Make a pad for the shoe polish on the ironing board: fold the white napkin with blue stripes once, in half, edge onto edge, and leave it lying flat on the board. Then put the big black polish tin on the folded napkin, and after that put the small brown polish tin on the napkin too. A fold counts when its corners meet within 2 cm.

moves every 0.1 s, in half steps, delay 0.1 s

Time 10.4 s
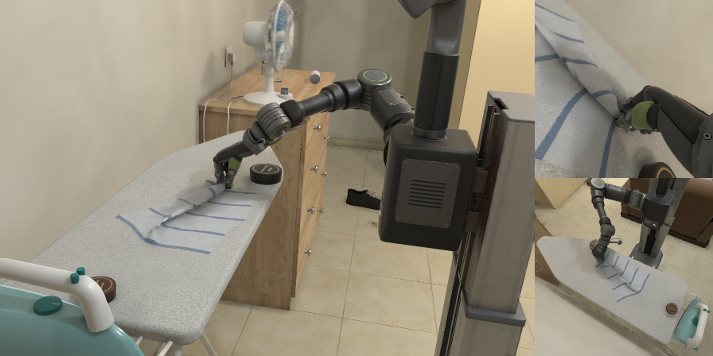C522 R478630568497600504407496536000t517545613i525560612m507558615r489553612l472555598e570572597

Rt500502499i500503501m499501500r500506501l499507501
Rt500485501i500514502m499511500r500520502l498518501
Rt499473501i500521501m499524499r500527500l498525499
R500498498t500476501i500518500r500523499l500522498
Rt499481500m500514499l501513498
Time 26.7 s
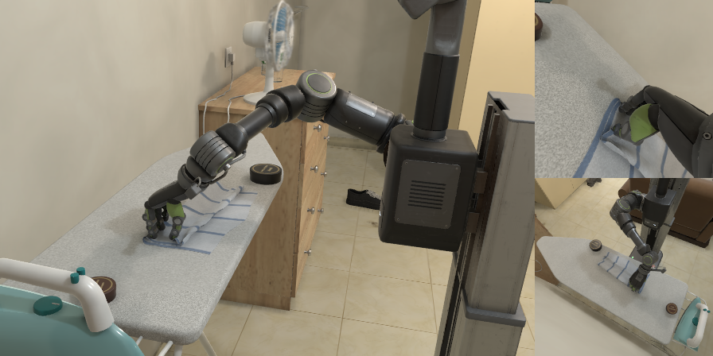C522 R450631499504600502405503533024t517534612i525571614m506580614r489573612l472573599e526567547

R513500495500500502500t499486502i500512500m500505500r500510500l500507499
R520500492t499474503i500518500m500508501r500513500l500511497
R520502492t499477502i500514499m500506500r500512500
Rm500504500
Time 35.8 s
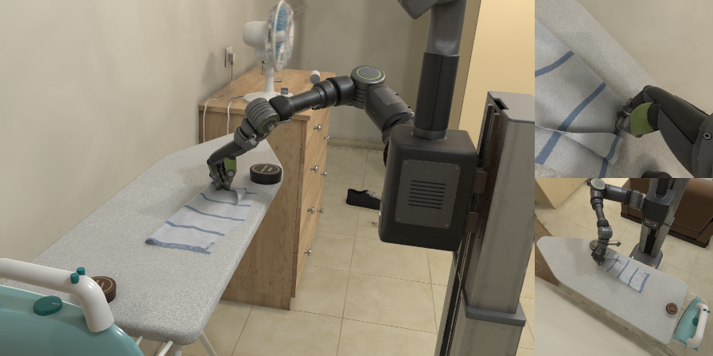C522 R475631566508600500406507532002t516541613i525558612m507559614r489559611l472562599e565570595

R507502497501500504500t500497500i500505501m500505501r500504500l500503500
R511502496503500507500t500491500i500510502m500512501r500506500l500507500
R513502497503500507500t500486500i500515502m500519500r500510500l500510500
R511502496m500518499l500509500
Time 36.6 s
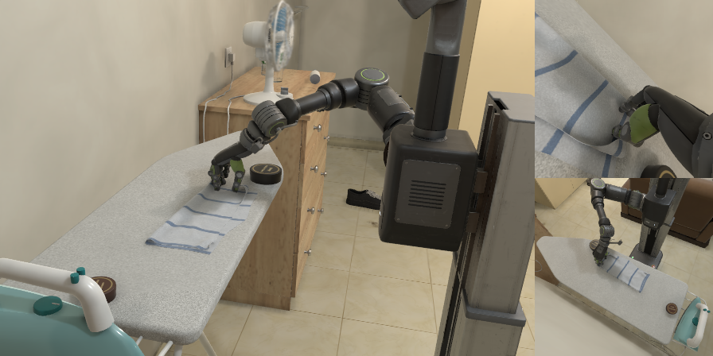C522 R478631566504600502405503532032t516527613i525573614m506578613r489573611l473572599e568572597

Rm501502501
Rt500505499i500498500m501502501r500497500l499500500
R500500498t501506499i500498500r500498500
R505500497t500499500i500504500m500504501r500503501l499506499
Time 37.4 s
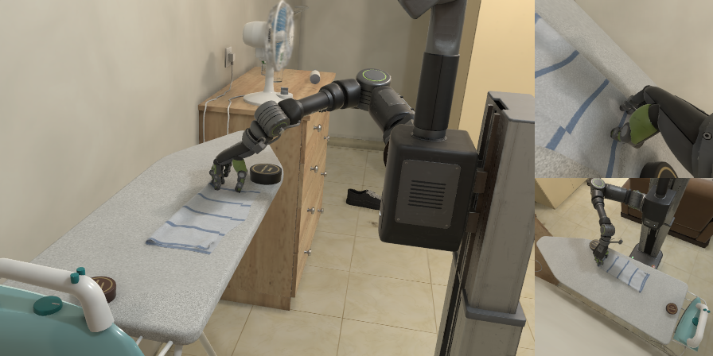C522 R479631566502600502405502533045t516521613i524580614m506584614r489582612l473578598e570572597

Rl499505499
Rr500501500
hold
Rm500503501
R500500498t500497500i501507499m500505501r500502500l500503499
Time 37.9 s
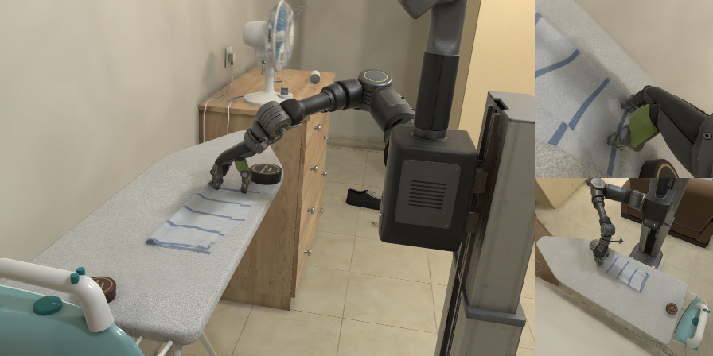C522 R480631566502600502405502532057t516513613i524583613m506588614r489588611l472586596e570573597

R505502497500500500500t500491500i501512498m500512500r500505500l500506497
R509502496t500486500i501515497m500518499r500510500l499510495
R511502496t500488500i500512497m500519498r500509500
R509502498500500500500m500514498l499507496
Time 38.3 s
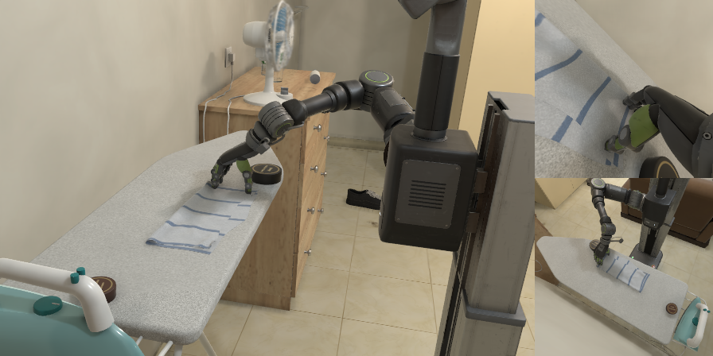C522 R481631565502600502405501533080t516502614i525595611m507602614r489597611l472592594e571573598

Rm500507498r500504499
Rm500501499
Rm500497501
Rm500492502
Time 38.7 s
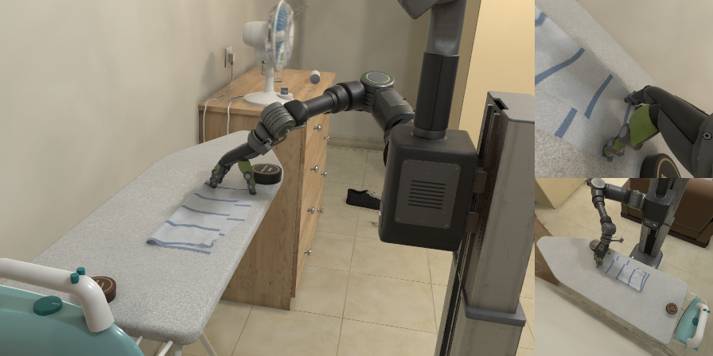C522 R482631565502600502405501532083t516498614i525600610m507611612r489602610l471595592e572574598

Rm500492502
Rm500493501
Rm500495501
Rm500496500
hold
R500496498502500502500m500497500
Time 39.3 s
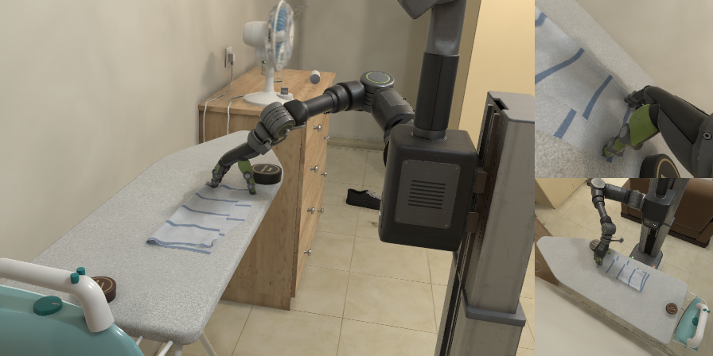C522 R482631565502600502405501532083t516498613i525600610m507603614r489602610l471595592e572574598

R502490498503500507500
R500484500504500511500m500500501
R494482507505500513500m500502500
R486488515504500511500
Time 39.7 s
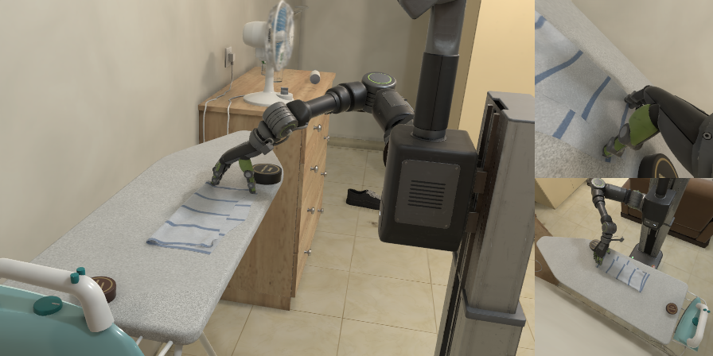C522 R482629566497600503405496532083t516498613i525600610m507600614r489602610l471596592e574574599

R481496520
R483504519
R490510510e494506501
R498510502e496508501
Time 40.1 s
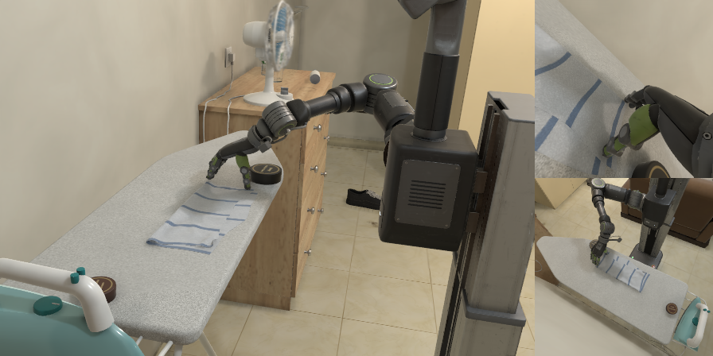C522 R478628570492600505406491532083t516498613i525600610m507602614r489602610l471596592e574575599

R503506495e502506502
R507500487
R510498484
R511498480
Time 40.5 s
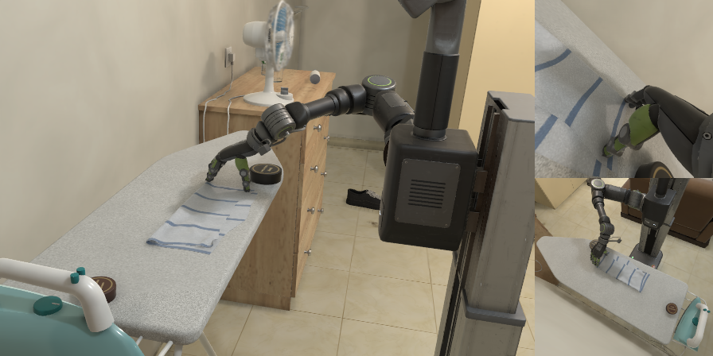C522 R478630569492600505406491532083t516498614i525600610m507602614r489602610l471596592e574576599

R511500478
R509498479
R507498485
R504500491
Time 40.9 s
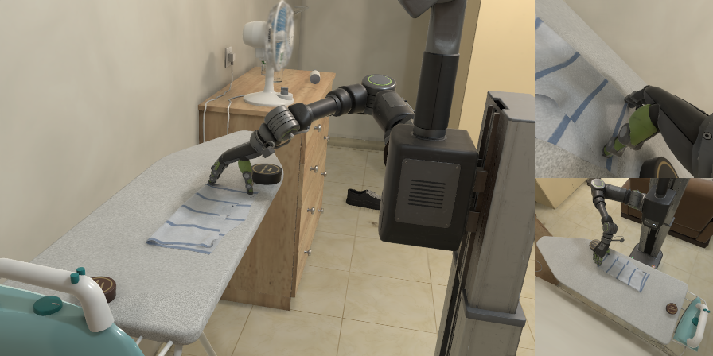C522 R481630565492600505406491532083t516498614i525600610m507602614r489602610l471596592e574576599

R503500495
hold
R500498498
hold
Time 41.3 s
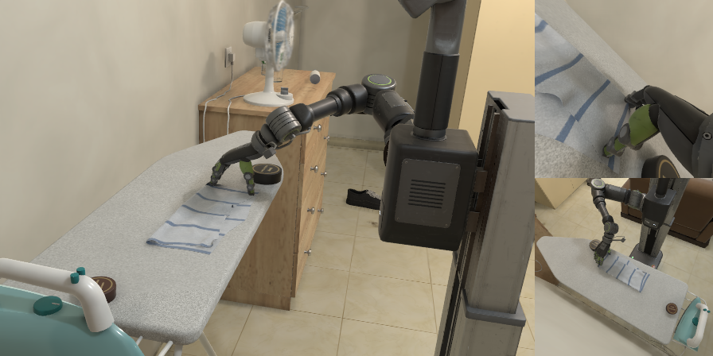C522 R481630564493600505406491532083t516498614i525600610m507602614r489602610l471596592e574575599

R500494498
R500486498
R499472494
R497456487
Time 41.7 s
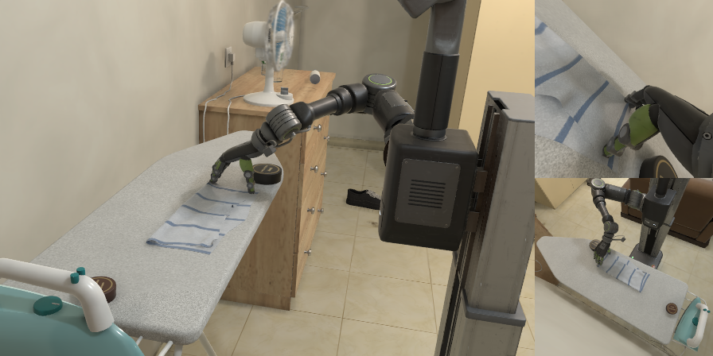C522 R481628564493600505406491532083t516498614i525600610m507602614r489602610l471596592e574575599

R491454469
R482468443
R475486419
R471496403
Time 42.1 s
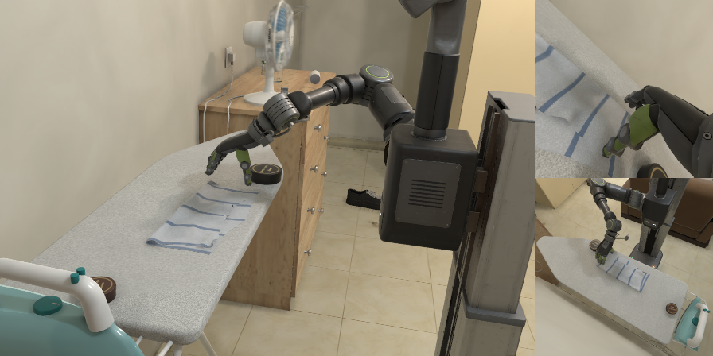C522 R479621556492600505406491532083t516498614i525600610m507602614r489602610l471596592e570569596

R472498399e422462445
R472498397e422472439
R471498395e425476432
R471500395e429480424
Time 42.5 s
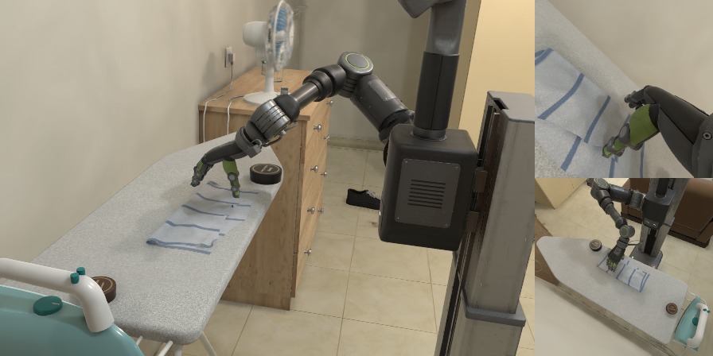C522 R472620535493600505406492533083t516498614i525600610m507602614r489602610l471596592e553561585

R470500397e436488422
R470498397e441496419
R472498397
R473498404
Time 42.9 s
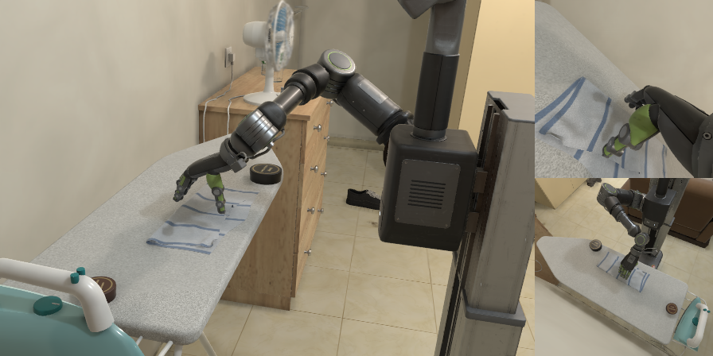C522 R466620514493600505406492533083t516498614i525600610m507602614r489602610l471596592e539558569

R478504417
R485514441
R490524465
R494532482
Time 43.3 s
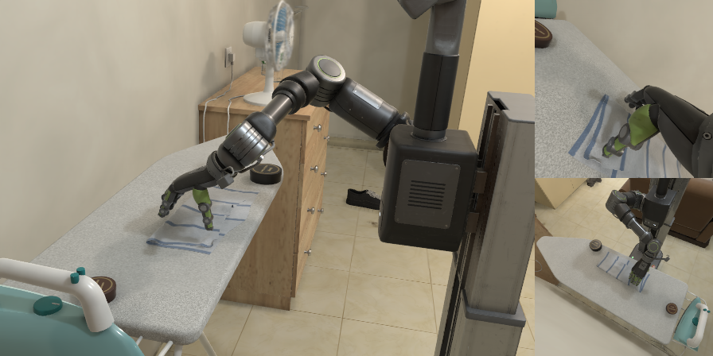C522 R461623498493600505406492533083t516498614i525600610m507602614r489602610l471596592e531559554

R500534492
R502530498
R502520500
hold
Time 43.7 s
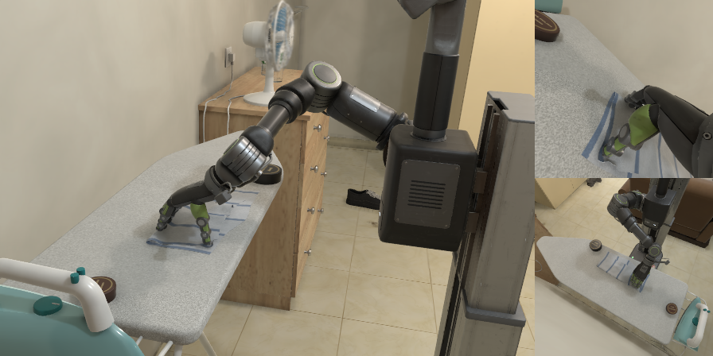C522 R460629497493600505406491532083t516498614i525600610m507602614r489602610l471596592e529562551

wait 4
R502500500
hold
hold
R501498496
R502500492
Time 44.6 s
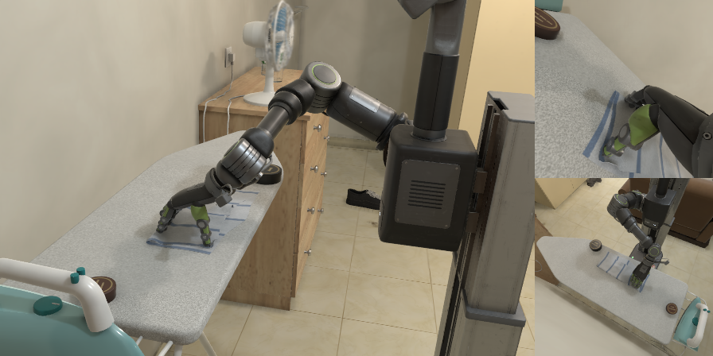C522 R461630497493600505406491532083t516498614i525600610m507602614r489602610l471596592e529562551

R503500486
R504498482
R504498480
R504500482
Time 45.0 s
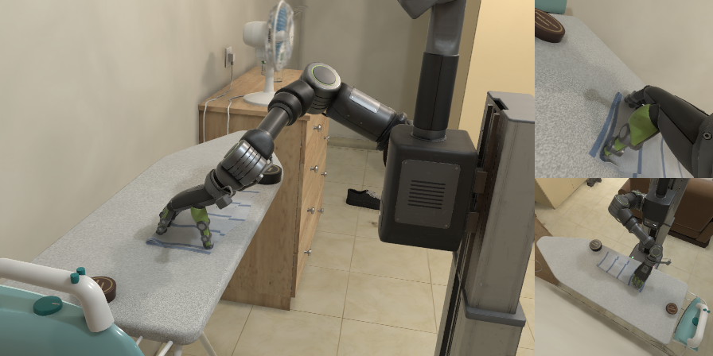C522 R461630494493600505406491532083t516498614i525600610m507602614r489602610l471596592e528563549

R503500486
R502498490
hold
hold
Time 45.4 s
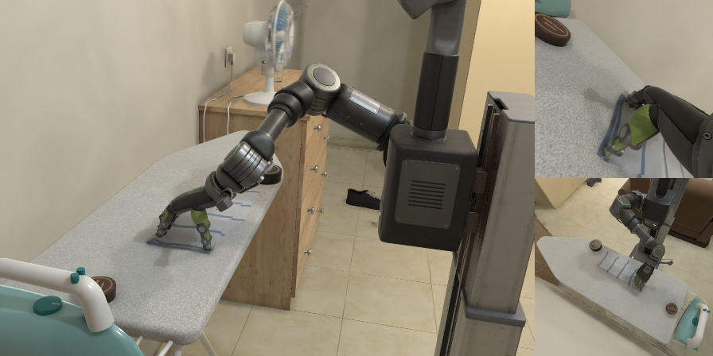C522 R461630492493600505406491532083t516498614i525600610m507602614r489602610l471596592e528563547

hold
R502494500
R503490505
R503490513
R501496521
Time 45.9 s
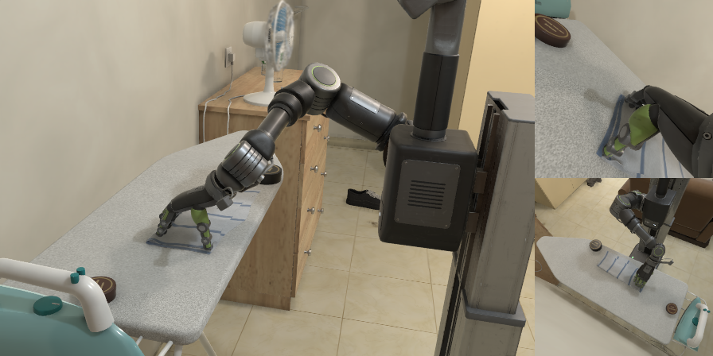C522 R461629492493600505406491532083t516498614i525600610m507602614r489602610l471596592e528562547

R500504518
R500510508
R502508498
R502502492
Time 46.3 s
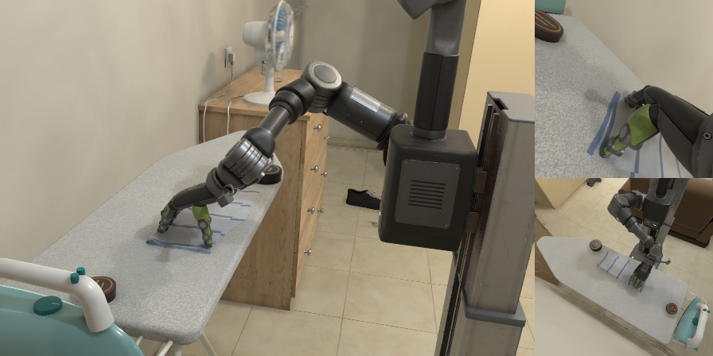C522 R461630496492600505406491532083t516498614i525600610m507602614r489602610l471596592e529562550

R501500488
R502500484
R501500486
R501500488
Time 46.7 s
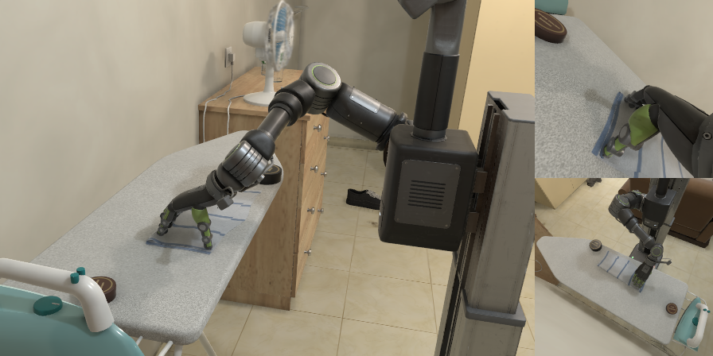C522 R461630494493600505406491532083t516498614i525600610m507602614r489602610l471596592e528563548

hold
hold
hold
Rt501500499
hold
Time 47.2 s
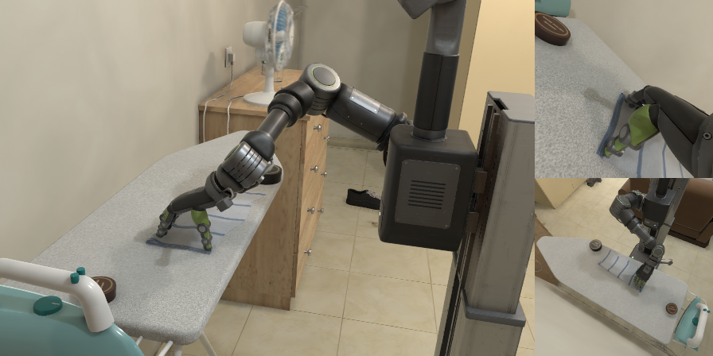C522 R461630492493600505406492532083t516498613i525600610m507602614r489602610l471596592e528563547

R500500502
R499500504t501500500
R500498508
R500498508
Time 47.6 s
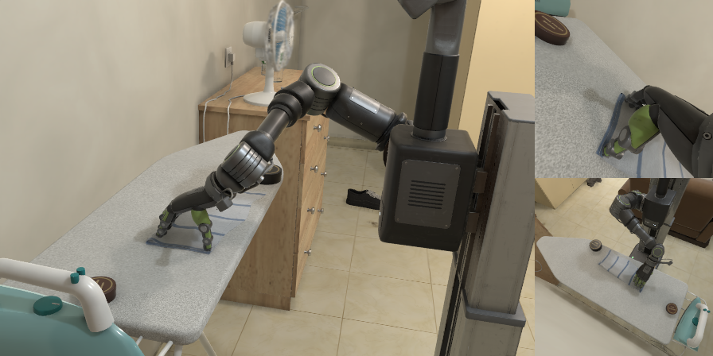C522 R461630493493600505406491532083t517498613i525600610m507602614r489602610l471596592e528563548

R501500506
R500500502
hold
R500494500t499501501
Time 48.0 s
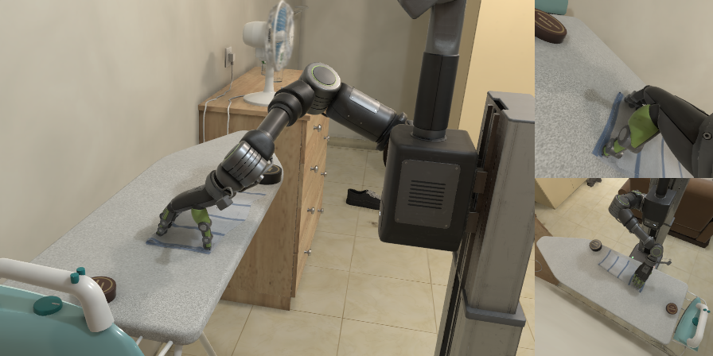C522 R461630494493600505406491532083t517498613i525600610m507602614r489602610l471596592e528563549

R502486500
R502470498
R502456498
R502452500
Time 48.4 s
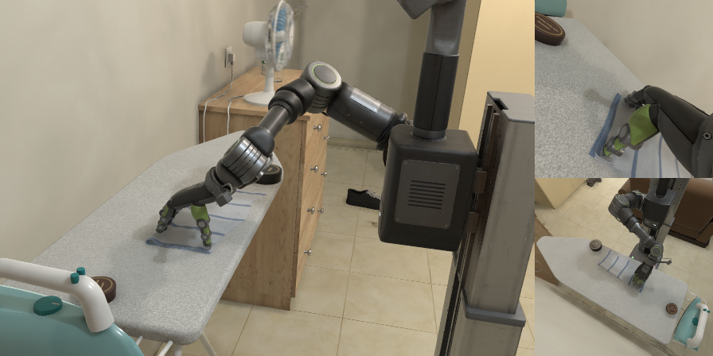C522 R461627494493600505406491532083t516498614i525600610m507602614r489602610l471596592e529562549

R502464500
R500478498
R500492498
hold
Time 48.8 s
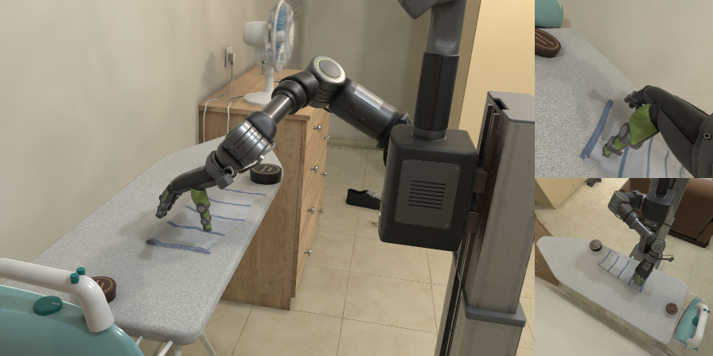C522 R461620494493600505406491532083t516498614i525600610m507602614r489602610l471596592e531559550

hold
R504500511
R504500526
R509498551
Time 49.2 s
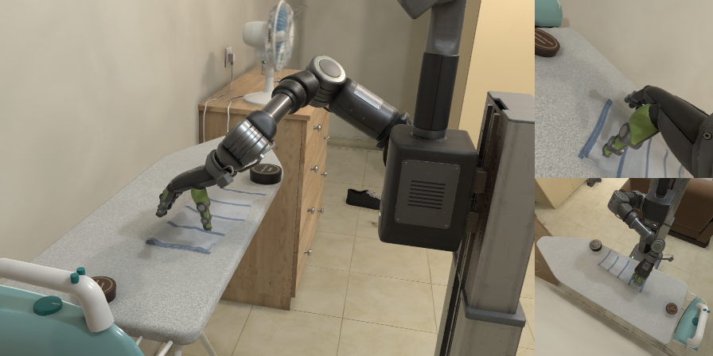C522 R461620496493600505406491532083t516498614i525600610m507602614r489602610l471596592e531559550

R512498573
R516498594
R517500606
R518500611e548508587
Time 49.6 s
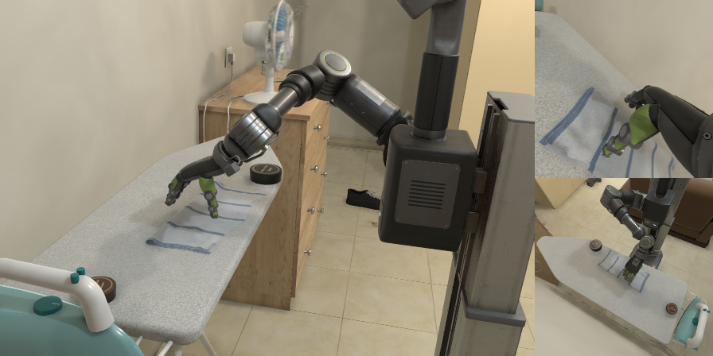C522 R464620512492600505406491532083t516498614i525600610m507602614r489602610l471596592e536558562

R518500611e553516582
R516500610e558518577
R516500610e562522569
R516500608e564526562
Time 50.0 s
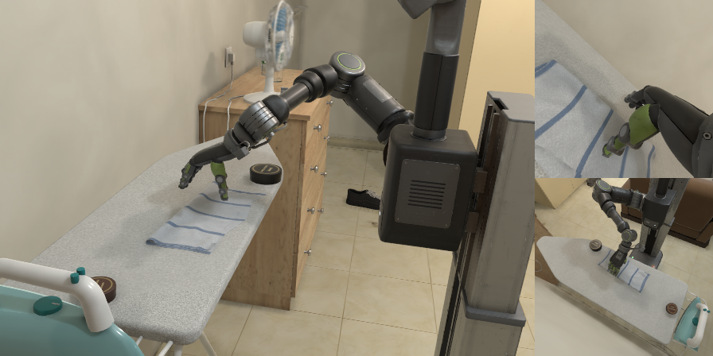C522 R467620536492600505406491532083t516498614i525600610m507602614r489602610l471596592e547560580

R516500608e567530556
R517500604e565534550
R515500596e559534540
R512510573
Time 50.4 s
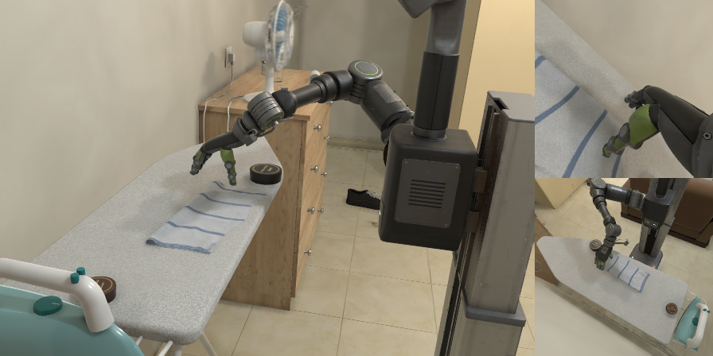C522 R471620559492600504406491532083t516499614i525600610m507602614r489602610l471596592e562567593

R507522551
R504532526
R502536511
R502534502
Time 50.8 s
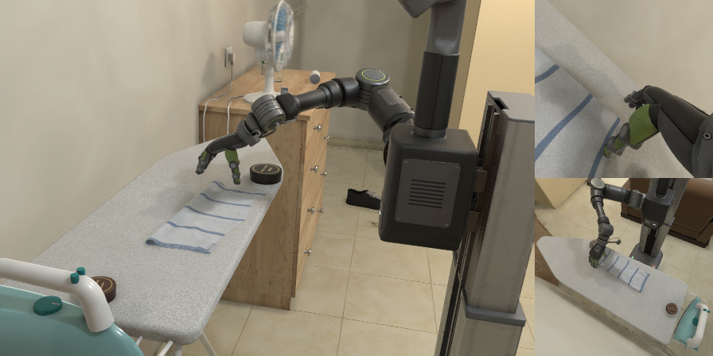C522 R472625568493600505406491532083t516499614i525600610m507602614r489602610l471596592e568572597

R500526498
R498514498
R494504499
R491500502
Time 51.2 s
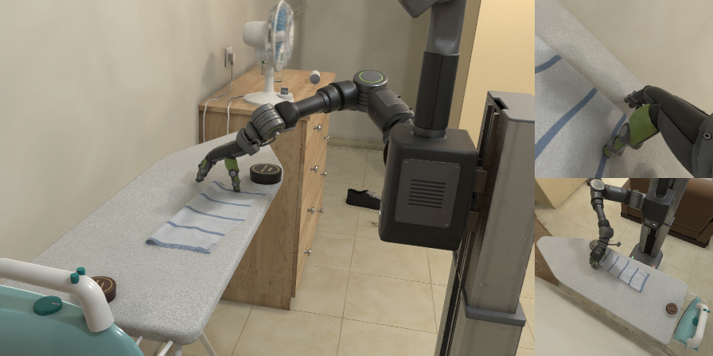C522 R472630569492600505406491532083t516498614i525600610m507602614r489602610l471596592e568573597

R489500502t500501500
R489500504
R489500502
R491498502
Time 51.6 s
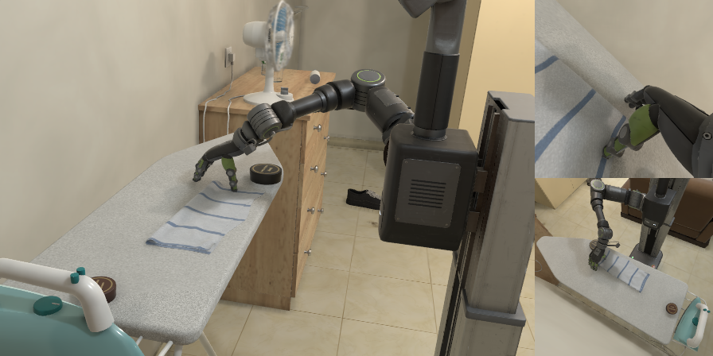C522 R470630570493600505406492532083t516497613i525600610m507602614r489602610l471596592e566572596

R492498500t501502500
hold
hold
hold
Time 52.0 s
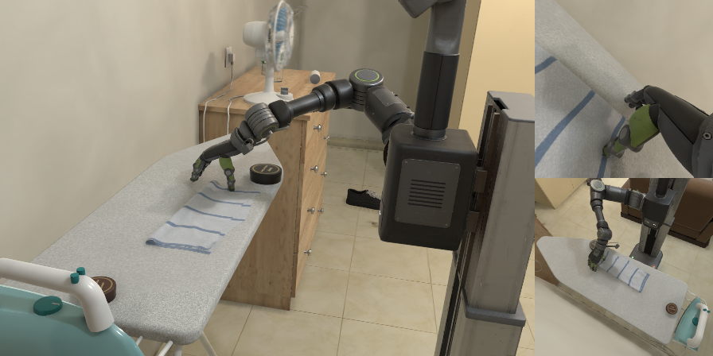C522 R468630570493600505406492532083t516498613i525600610m507602614r489602610l471596592e565572596

hold
Rt500501500
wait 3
R500490498
R500478498
R502458498t500499500
R506444501
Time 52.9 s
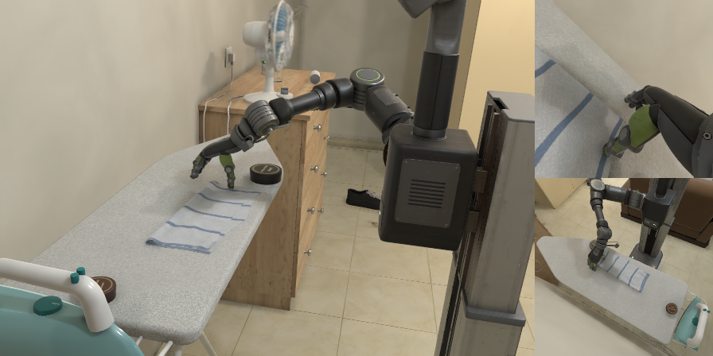C522 R468627570493600505406491532083t516499613i525600610m507602614r489602610l471596592e565572596

R524446512500504498500
R544458522498508498500
R566476535497510495500
R584490548497512495500
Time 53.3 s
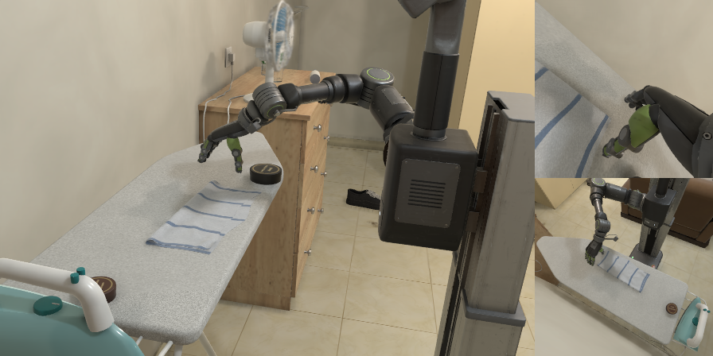C522 R474617573493600504407492536083t516498613i525600610m507602614r489602610l471596592e571571597

R589500551495514493500
R589500551495514493500
R579500542497512493500
R568500536497510495500
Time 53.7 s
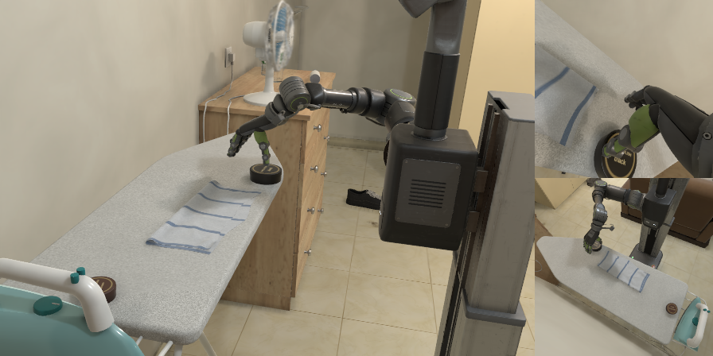C522 R493617584497600501411497545083t516498613i525600610m507602614r489602610l471596592e587585601

R548500525499506496500
R529500517499504496500
R513500507
hold
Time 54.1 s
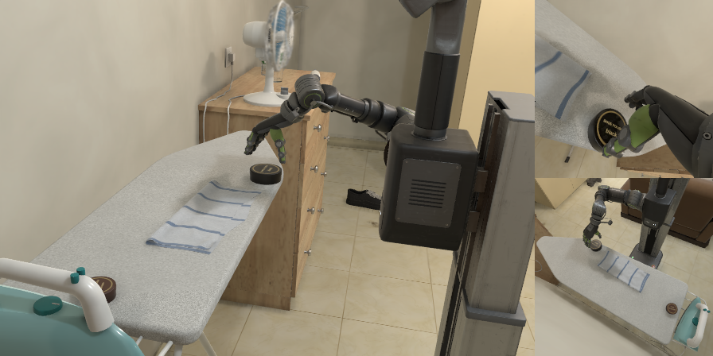C522 R502617589499600500412500548083t516498613i525600610m507602614r489602610l471596592e595597600

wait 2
Ri500501499
Rt500496499i500505498m500503499r500501500
Rt500491497i500511494m500508496r500505498l499504498
Rt500487495i500514492m500512493r500509495l499507496
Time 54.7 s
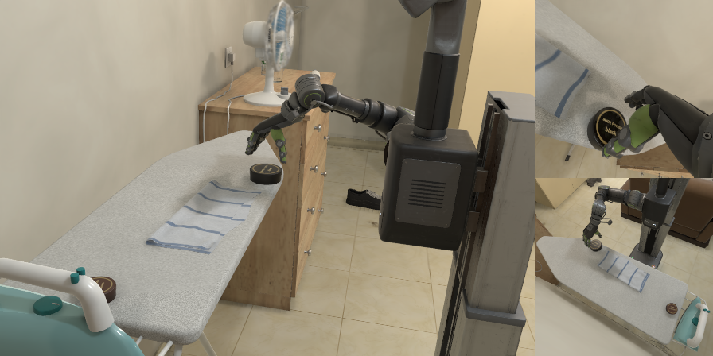C522 R502617589500600500412500548083t516496613i525602609m507604614r489603609l471596591e596597600

Rt500488495i500511493m500508494r500512492l498509494
Ri500509493m500508494r500510493l498510492
Ri500506495l498507494
Ri500504496r500505496
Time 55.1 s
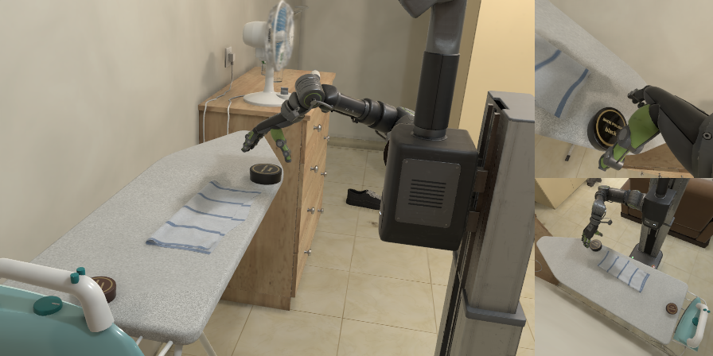C522 R502617589500600500412500548083t516483608i525613604m507615606r489612605l469607584e596597600

Ri501504496r500505496l499503497
Ri501504496r500504496
Ri501504496
Ri500503496r500504497
R500500498t500502500i500500499m500497502r500501498l501498502
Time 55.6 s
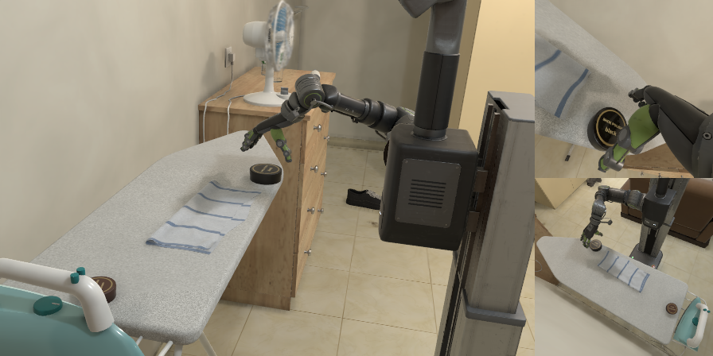C522 R502617589500600500412500548083t516483607i525615602m507617605r489614604l467610580e596597600

R500506498t500503500r500500499
R501514496i500497501r500501498
R501526496i500497501m500499501r500501499
R501536496r500503498
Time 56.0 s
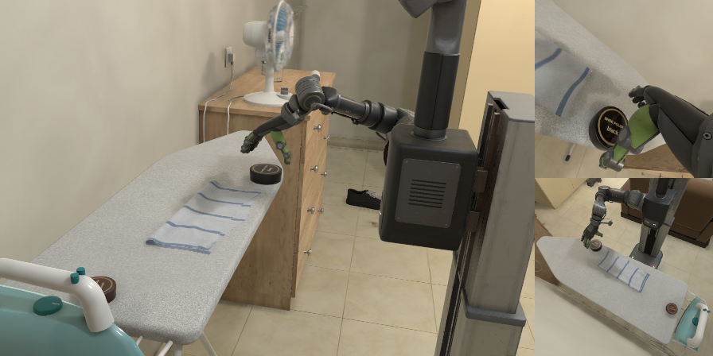C522 R502619589500600500412500548083t516486607i525614602m507614606r489612605l468609582e596598600

R501542496r500501499
R501542496r500502498
R500532498r500503497
R500524498
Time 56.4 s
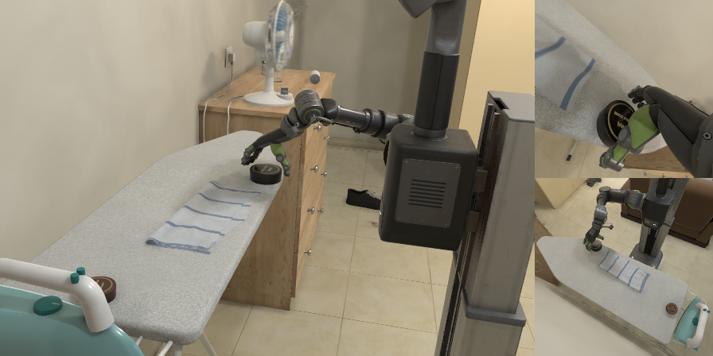C522 R502628589500600500412500548083t516486607i525612602m507614607r489611606l468609582e598601599

R498512498
R498504498
hold
hold
Rt500501500i500499501m500499501r499498501l500498501
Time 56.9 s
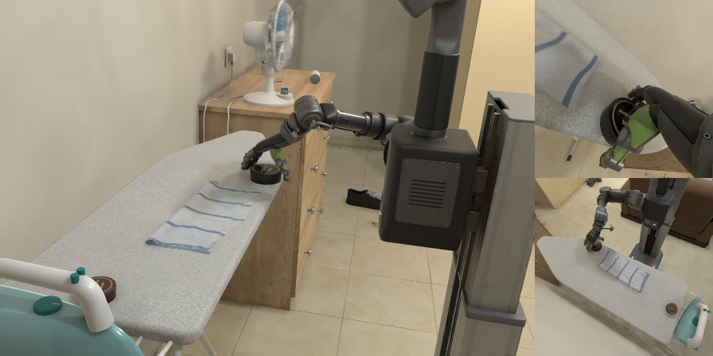C522 R502630589500600500412500548083t516486607i525612602m507614607r489612605l468608582e599601599

Rt500507503i500494504m500493504r500486506l502493505
Rt500512506i500489507m500488507l503490508
Ri500488507m500488506r500492503l502490507
Rt500505502i500488505m500489503r500502499l502491506
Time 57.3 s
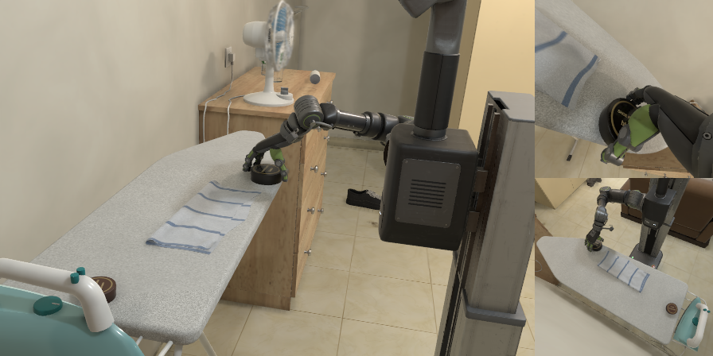C522 R502630589500600500412500548083t516493611i525605607m507606612r489597612l470601588e599601599

Rt500499499i500489504m500489501l501492505
Rt500496498i500498501m500501500r500501500l500499500
Rt500511501i500495501m500501500
Rt500527502i499491502m500498501r500498501
